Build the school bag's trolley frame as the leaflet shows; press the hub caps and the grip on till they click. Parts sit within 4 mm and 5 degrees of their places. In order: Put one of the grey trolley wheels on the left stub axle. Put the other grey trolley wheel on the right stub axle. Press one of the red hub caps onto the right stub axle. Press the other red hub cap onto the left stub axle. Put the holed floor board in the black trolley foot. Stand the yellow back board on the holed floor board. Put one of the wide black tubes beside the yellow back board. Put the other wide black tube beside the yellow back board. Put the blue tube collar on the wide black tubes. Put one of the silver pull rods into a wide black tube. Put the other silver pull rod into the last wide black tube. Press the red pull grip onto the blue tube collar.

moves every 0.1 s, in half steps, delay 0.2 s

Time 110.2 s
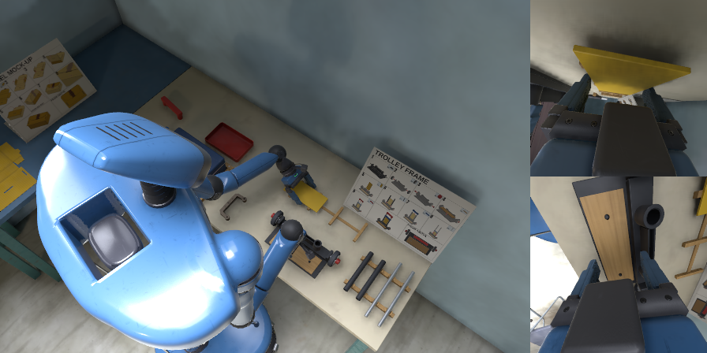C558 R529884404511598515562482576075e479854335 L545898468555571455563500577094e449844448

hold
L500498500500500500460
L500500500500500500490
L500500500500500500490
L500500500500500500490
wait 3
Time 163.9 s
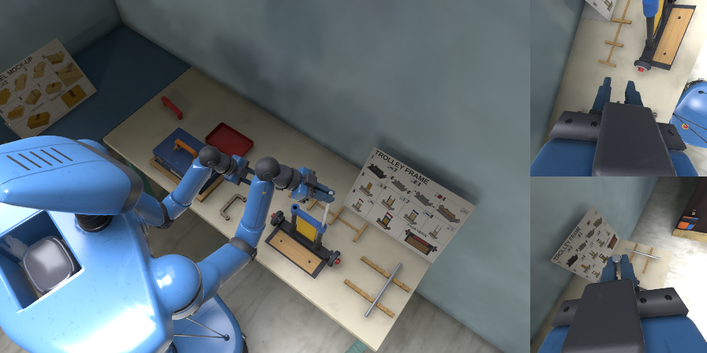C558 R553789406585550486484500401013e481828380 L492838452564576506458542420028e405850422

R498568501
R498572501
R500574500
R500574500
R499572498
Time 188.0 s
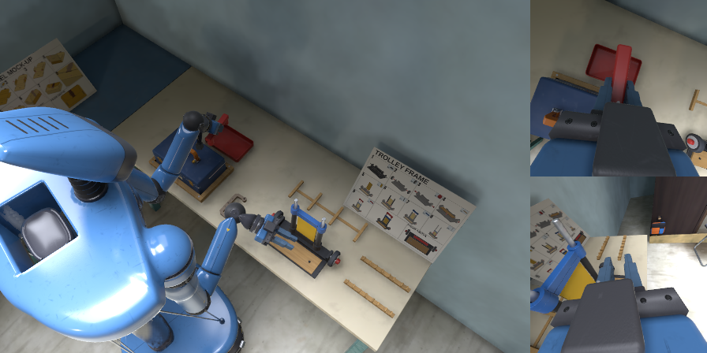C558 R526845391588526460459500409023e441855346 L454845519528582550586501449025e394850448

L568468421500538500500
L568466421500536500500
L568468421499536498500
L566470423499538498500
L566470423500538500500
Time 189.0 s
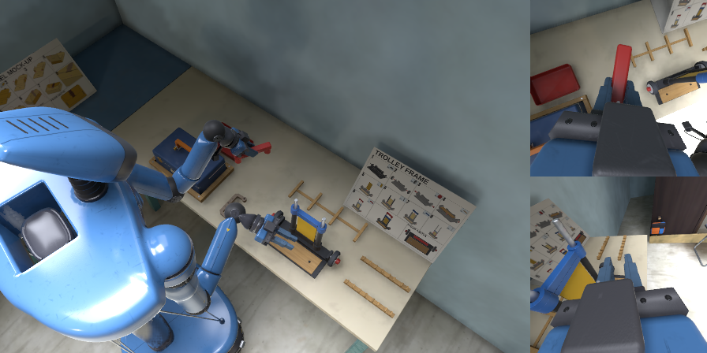C558 R526845391588526460459500409023e441855346 L492827477555581520532501405025e415842445

L562474420500536500500
L558476421500538500500
L555478420498538501500
L554480421499536503500
L555482420499536503500
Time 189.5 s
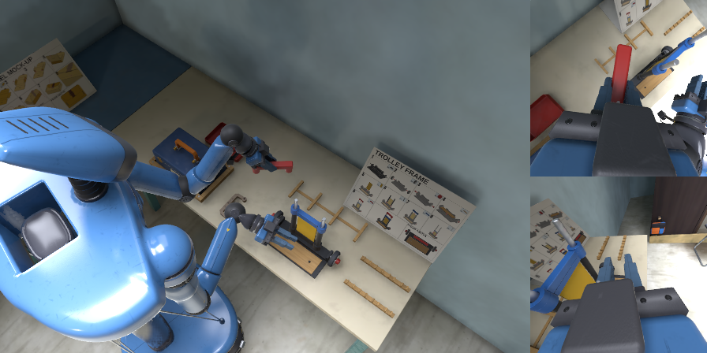C558 R526845391588526460459500409023e441855346 L510820455558581499497501400025e428835442

L558482421500538500500
L559482423499538498500
L559484423499536498500
L559492423500536500500
L556500425500534500500
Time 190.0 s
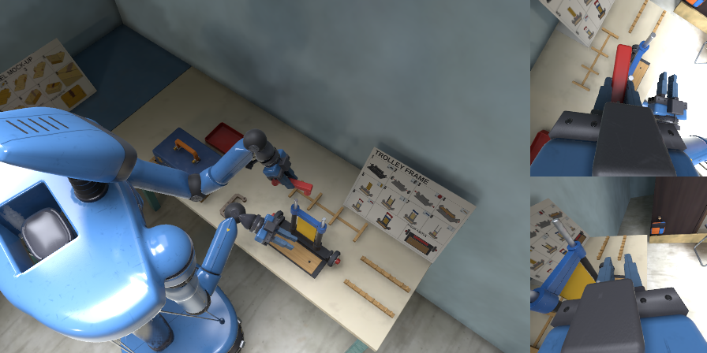C558 R526845391588526460459500409023e441855346 L527815433553582479462501408025e440824437

L543512442499528498500
L529522464499518498500
L515518483499508498500
hold
hold
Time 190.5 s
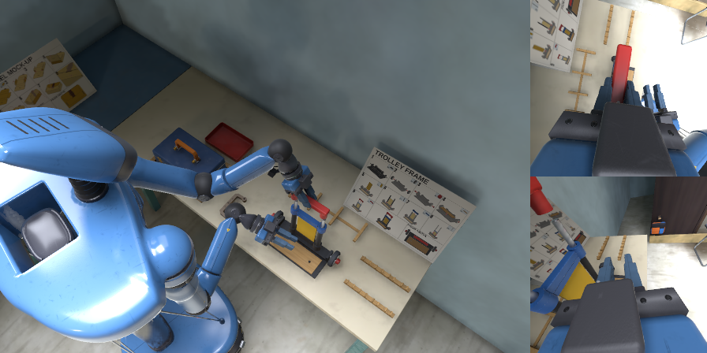C558 R526846391588526460459500409023e442855346 L540817416545582465438500422025e448814432

hold
hold
hold
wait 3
L498506501
L499512503502500499500
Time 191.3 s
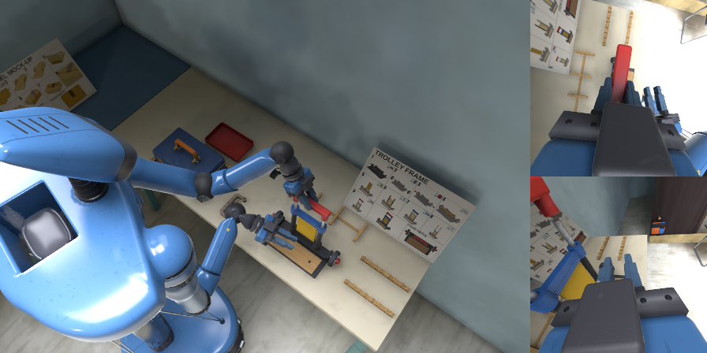C558 R526845391588526460459500409023e441855346 L541818415545582464437500422025e448814432

L499516503
L498516501
L500518500
L500518500
L499516498
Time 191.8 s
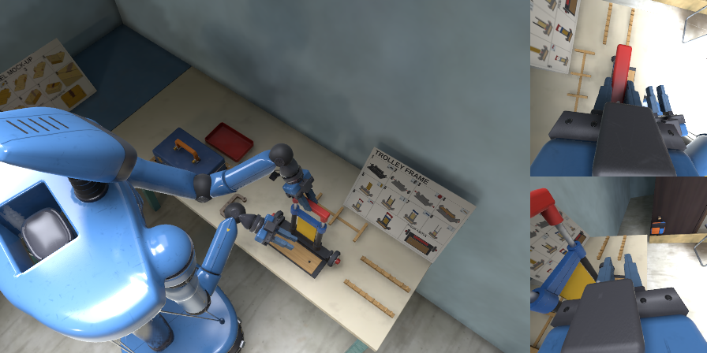C558 R526845391588526460459500409023e442855346 L540822416545582465437501422025e447816432

L500510500
L500504500
hold
hold
L500508500
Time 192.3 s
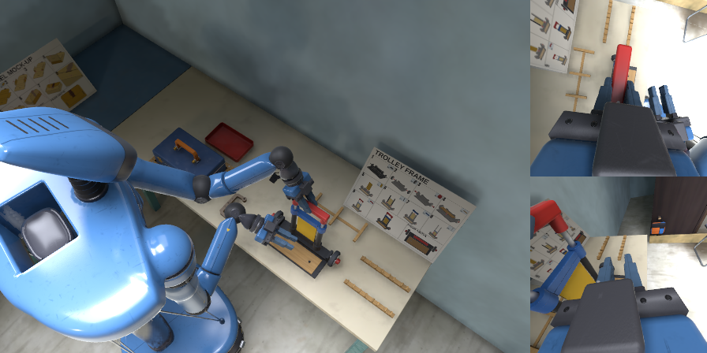C558 R526845391588526460459500409023e442855346 L540825415545582465437501422025e445818432

L500516500
L498518501
L498524501
hold
hold
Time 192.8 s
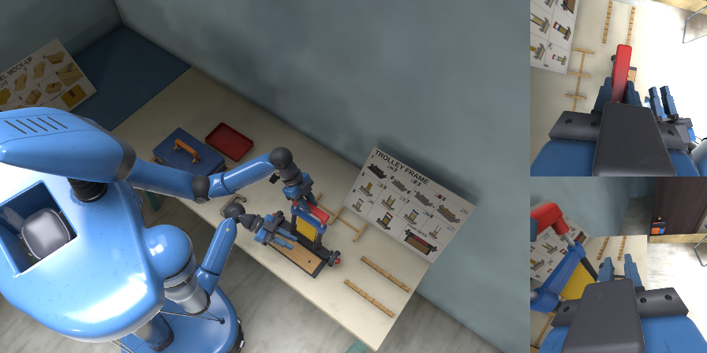C558 R526845391588526460459500409023e441855346 L540826415546581464437501422025e445818432

L500514500
L500506500
L500500500
L500494500
hold
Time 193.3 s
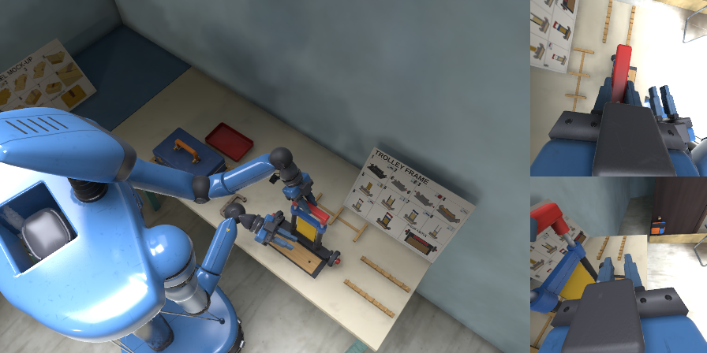C558 R526846391588526460459500409023e441855346 L540826415545582465437501422025e445819432

hold
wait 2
L498498501500500500511
hold
L499500498
hold
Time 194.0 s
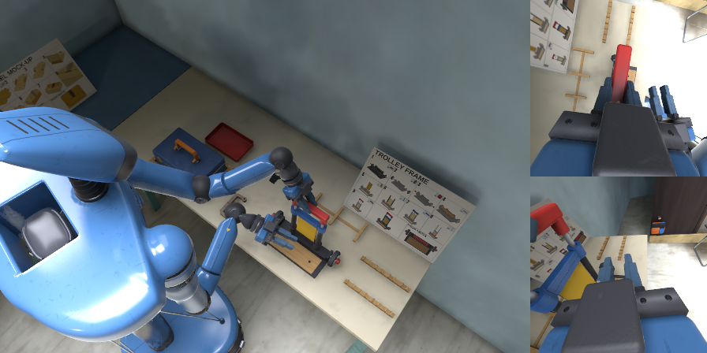C558 R526845391588526460459500409023e441855346 L540826416545582464437501422025e445819432

hold
hold
hold
hold
R496486469500500500540 L484472513
R494474440500500500540 L473446528500500500540
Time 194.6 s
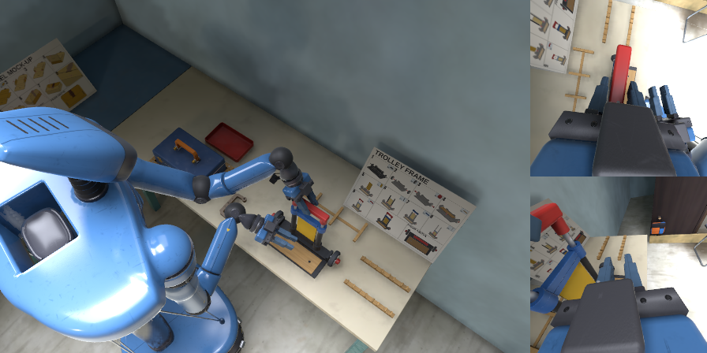C558 R526845391588526460459500409023e441855346 L540826415545582465437501422036e445819432

R490470423500500500540 L479434548500500500540
R488468420500500500540 L494434564501500502540
R490468423500502500540 L509442578501500502540
R492472433499502498540 L519452586500500500536
R496482462499500498540 L520456588
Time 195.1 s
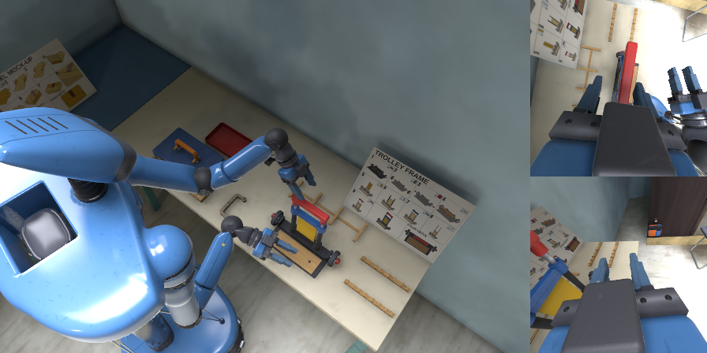C558 R524838373588527461459500409047e435854335 L537812427545582465437501422064e448814437

R499494488 L513460578
L507476546
L503492515500500500500
L500498500
R499500498
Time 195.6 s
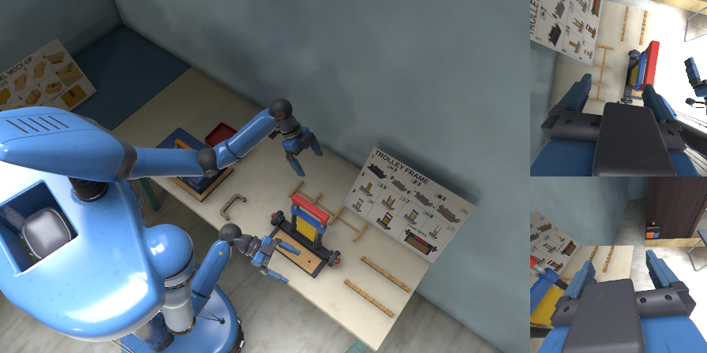C558 R523835366588526460459500409094e431853329 L540803446545582465437501422093e452802449

hold
hold
hold
hold
hold
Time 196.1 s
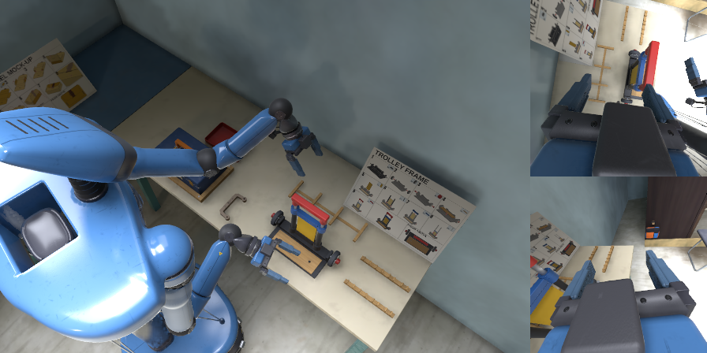C558 R523835366588526460459500409094e431853329 L540803445545582465437501422093e452802449

hold
hold
hold
hold
hold
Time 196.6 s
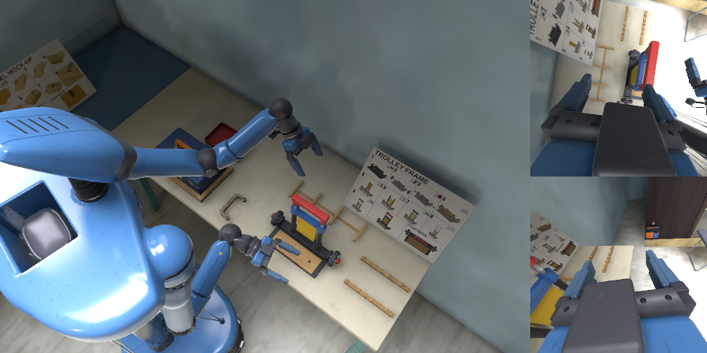C558 R523835366588526460459500409094e431853329 L540803445545582465437501422093e452802449

hold
hold
hold
hold
hold
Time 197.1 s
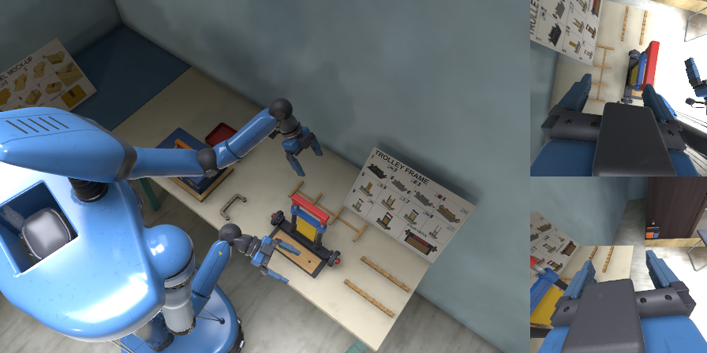C558 R523835366588526460459500409094e431853329 L540803445545582465437501422093e452802449

done
